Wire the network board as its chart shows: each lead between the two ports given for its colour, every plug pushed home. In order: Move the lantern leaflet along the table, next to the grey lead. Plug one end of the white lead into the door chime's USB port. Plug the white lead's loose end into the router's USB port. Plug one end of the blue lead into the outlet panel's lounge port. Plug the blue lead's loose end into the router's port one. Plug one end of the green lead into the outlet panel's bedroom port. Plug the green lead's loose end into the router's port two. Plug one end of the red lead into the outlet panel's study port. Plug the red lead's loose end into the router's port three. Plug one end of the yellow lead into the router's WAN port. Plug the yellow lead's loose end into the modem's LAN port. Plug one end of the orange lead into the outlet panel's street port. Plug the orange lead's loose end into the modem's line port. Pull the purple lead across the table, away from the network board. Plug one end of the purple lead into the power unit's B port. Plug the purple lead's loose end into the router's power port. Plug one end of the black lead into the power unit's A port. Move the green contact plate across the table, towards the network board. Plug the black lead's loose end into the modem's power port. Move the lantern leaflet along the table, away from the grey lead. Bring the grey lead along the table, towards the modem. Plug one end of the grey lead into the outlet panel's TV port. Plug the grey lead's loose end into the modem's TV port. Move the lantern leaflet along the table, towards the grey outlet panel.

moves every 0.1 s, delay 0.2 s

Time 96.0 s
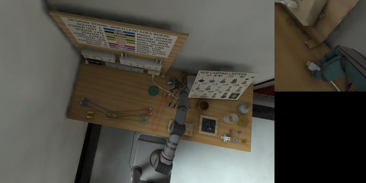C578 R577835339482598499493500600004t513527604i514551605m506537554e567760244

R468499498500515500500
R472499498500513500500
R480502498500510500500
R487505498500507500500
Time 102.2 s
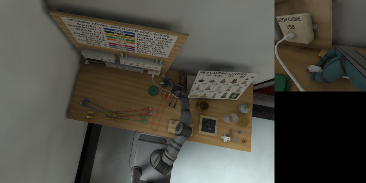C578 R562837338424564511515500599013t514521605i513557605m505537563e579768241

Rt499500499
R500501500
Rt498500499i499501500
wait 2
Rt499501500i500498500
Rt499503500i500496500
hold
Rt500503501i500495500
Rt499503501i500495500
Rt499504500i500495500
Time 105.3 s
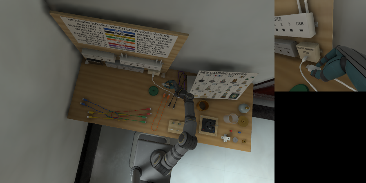C578 R560804325424564512515500599005t515527605i513550606m505538553e575740226

R482480506498519499500
R483493523498523499500t500516494i503484493
R485498530498524499500t500514495i502485494
R486500530499525500500t500516494i503483493
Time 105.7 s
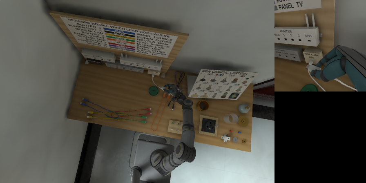C578 R555791318427565521527500596004t515527605i513549606m505538553e567728215

R487500528499525500500t501518493i503482492
R487501524499526501500t502519493i504481492
R488500520499525501500
R489500514500522501500e462498508
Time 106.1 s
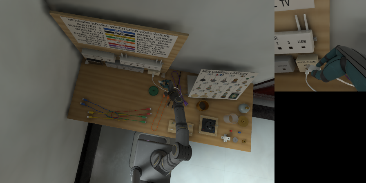C578 R551791328435566538552502585004t514527604i513549605m505538553e562727217

R491500510500519500500e455499506
R493501506500516500500e448501505
R493501504500515500500e440505504
R493500502500515501500e431511502
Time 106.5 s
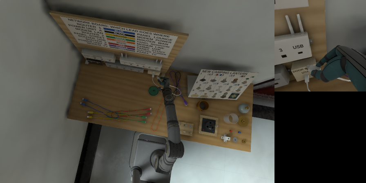C578 R547791334446566553572504569004t515527604i513549605m505538553e551727220

R492499501500516500500e426519500
R491497499500518500500e420529497
R489497495500521500500e414543493
R487496491501524500500
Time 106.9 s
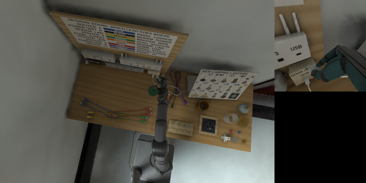C578 R545792336455565561583505555004t514527604i513549605m505538553e531729221

R485495487501525499500
R484494482501526499500t500519493
R484495477501526498500
R484496473501526498500
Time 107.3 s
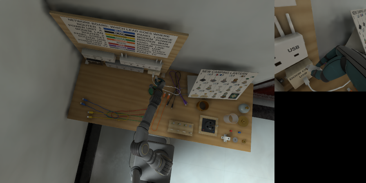C578 R542791333471565570594506533004t514527604i513549605m505538553e504745219

R484497471501526497500
R486496476501525497500
R489496491500523496500t504519494
R495496513500519496500
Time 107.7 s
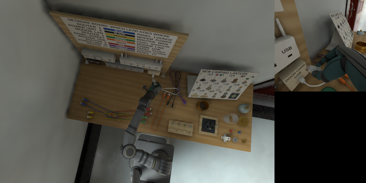C578 R538790327490565576599504509004t512527604i513550606m505538553e489765213

R504499539499513497500
R511500554
R514501556
R512501546
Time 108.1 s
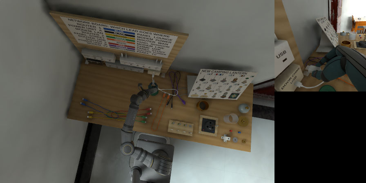C578 R535788327513564576598500483004t512527605i513549606m505538553e489775219

R508500528
hold
Rt504517494i503482493
Rt504512496i502487495
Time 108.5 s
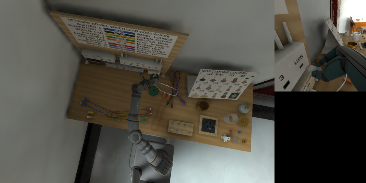C578 R539789343515565575598499480004t512527605i513549606m505538553e502775234

Rt503509498i501490497
hold
hold
hold
